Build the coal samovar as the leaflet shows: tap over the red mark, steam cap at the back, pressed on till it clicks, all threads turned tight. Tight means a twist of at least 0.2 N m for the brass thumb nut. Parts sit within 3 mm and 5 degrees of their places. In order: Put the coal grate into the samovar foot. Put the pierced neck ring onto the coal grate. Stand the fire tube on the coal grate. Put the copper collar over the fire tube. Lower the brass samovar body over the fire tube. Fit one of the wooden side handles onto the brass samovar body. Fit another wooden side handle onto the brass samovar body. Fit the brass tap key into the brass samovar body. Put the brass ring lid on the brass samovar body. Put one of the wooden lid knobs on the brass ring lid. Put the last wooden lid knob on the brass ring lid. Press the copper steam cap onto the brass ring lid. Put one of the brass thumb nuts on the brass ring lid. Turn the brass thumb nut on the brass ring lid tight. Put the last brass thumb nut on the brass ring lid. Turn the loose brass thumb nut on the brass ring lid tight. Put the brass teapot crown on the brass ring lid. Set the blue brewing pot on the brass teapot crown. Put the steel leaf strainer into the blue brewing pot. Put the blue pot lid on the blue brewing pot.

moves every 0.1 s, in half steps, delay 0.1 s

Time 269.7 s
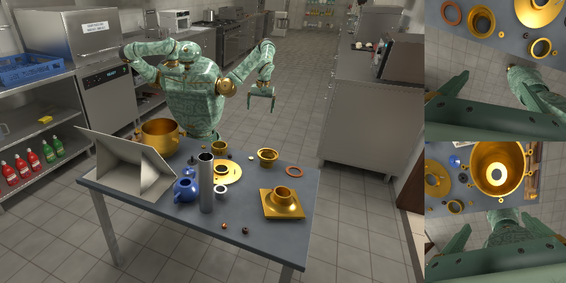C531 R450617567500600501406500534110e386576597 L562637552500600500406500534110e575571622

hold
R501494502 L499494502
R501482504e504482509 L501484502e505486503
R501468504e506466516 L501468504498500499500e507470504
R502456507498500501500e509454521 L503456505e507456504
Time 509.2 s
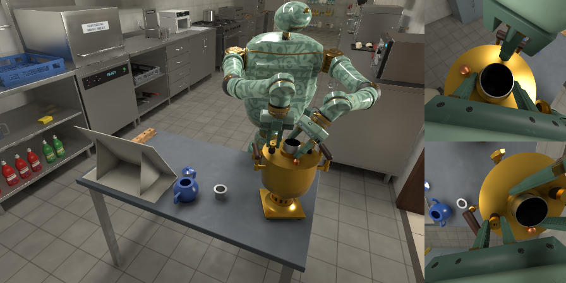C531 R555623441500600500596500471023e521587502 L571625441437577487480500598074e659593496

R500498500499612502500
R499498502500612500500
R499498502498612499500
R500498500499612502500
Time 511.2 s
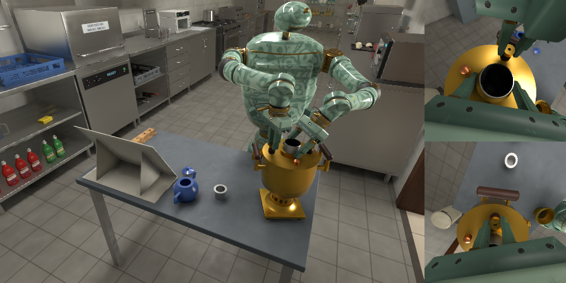C531 R555623441501600500485500599023e517569503 L571625441437577487479500598074e659593496

R498496499498524499500
hold
hold
R500496500499498502511
hold
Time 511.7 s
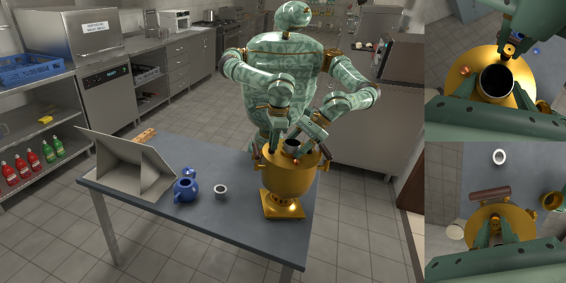C531 R555623441501600500496500600023e518567503 L571625441437577487479500598074e659593496

hold
R499498502498500499500
R499498502498492499500
R499498502500452500500
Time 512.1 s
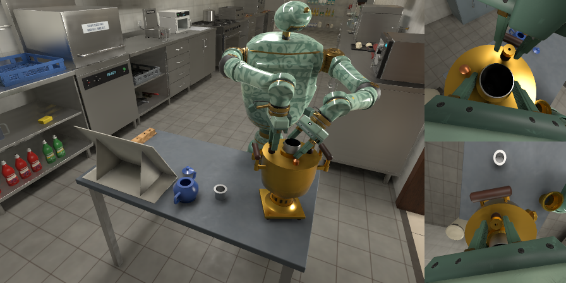C531 R555623441500600500496500600034e517567503 L571625441437577487480500598074e659593496

R501500502500410500500
R501500502500392500500
R499498502500388500500
R499498502500386500500
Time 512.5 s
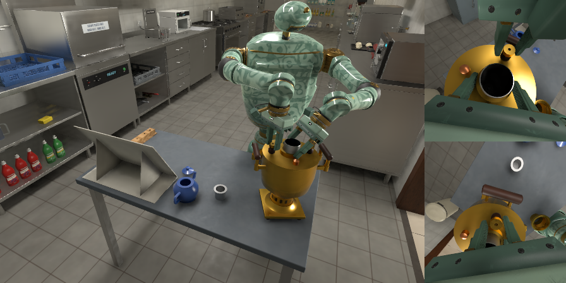C531 R555623441501600500436500577034e517571503 L571625441437577487480500598074e659593496

R499500502499386502500
R499500502499388502500
R501500502502386501500
R501498502502386501500
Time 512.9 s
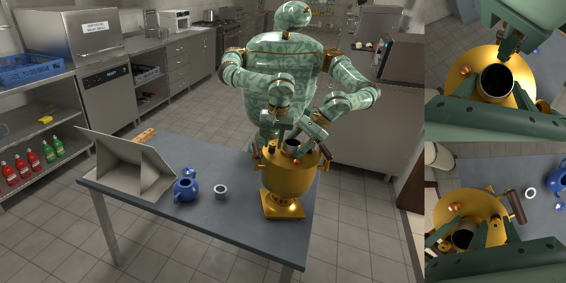C531 R555623441501600500400501503034e517575502 L571625441437577487480500598074e659593496

R499500502499388502500
R500498500500388500500
R501500502500386500500
R501498502500386500500
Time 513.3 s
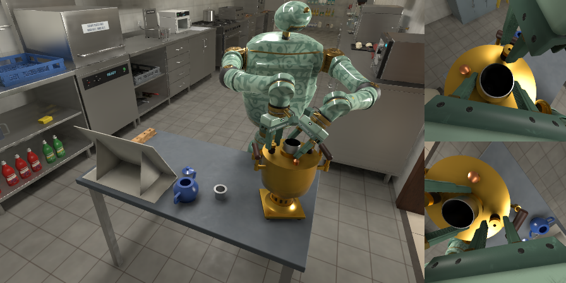C531 R555623441500600501431501427034e519579502 L571625441437577487480500598074e659593496

R499500502500386500500
R500498500500388500500
R499500502499388502500
R501498502498386501500
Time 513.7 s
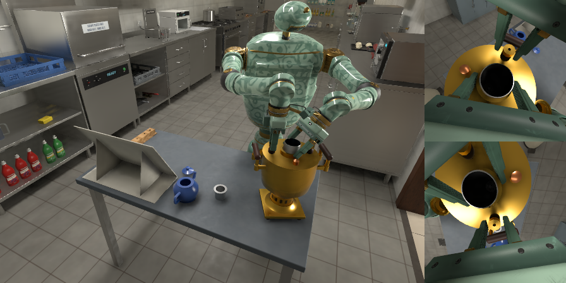C531 R555623441500600501509501400034e520583502 L571625441437577487480500598074e659593496

R501498502500386500500
R499498502500386500500
R500500500500388500500
R499500502500388500500
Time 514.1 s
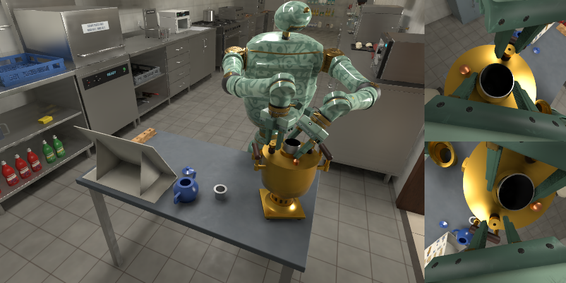C531 R555623441500600500574500433034e521585502 L571625441437577487480500598074e659593496

R501498502500386500500
R501498502500386500500
R502500501500388500500
R499500502500388500500
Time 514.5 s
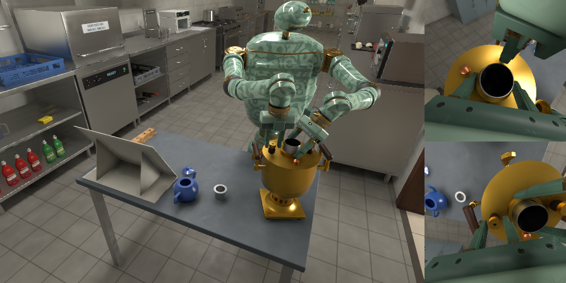C531 R555623441500600500598500521034e523589503 L571625441437577487480500598074e659593496

R499500502500394500500
R499498502500434500500
R501498502500476500500
hold
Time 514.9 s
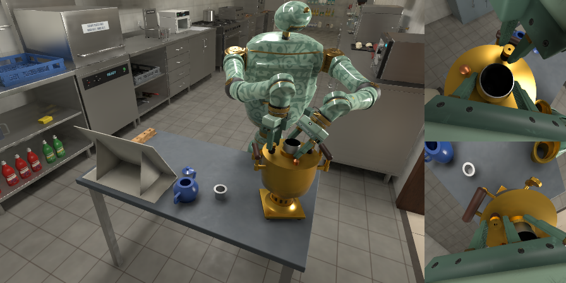C531 R555623441500600500568500573034e525590503 L571625441437577487480500598074e659593496

hold
R500498500500500500466
hold
R499498502
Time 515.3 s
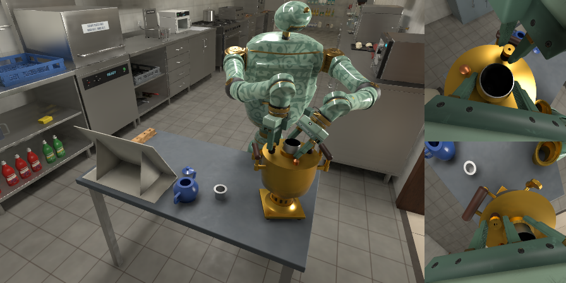C531 R555623441500600500567500574034e525590503 L571625441437577487480500598074e659593496

hold
hold
hold
R499500502500508500500
